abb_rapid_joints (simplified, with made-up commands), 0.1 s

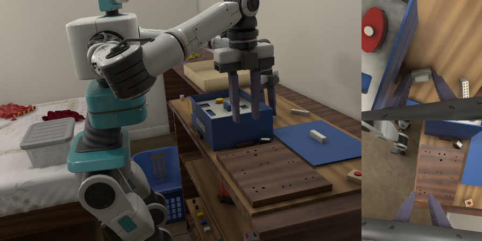R joints 93 82 -74 110 -83 107 -64, 370 -423 214, 0 0 -100, 100 7 0, 37. L joints 82 1 -92 48 86 -77 -5, 590 2 34, 6 -8 -99, 79 61 0, 55. Torso joints 347. Base. Camera 132 -1187 510, 10 93 -35, 99 -14 -10
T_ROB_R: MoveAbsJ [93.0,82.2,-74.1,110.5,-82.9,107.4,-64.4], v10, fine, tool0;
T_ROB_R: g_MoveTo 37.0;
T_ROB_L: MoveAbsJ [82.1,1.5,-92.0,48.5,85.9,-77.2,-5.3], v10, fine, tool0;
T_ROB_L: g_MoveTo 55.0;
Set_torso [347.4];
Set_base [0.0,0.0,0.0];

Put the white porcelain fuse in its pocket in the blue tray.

T_ROB_L: MoveAbsJ [82.2,1.5,-91.9,48.5,85.9,-77.3,-5.3], v10, fine, tool0;
T_ROB_L: g_MoveTo 45.3;
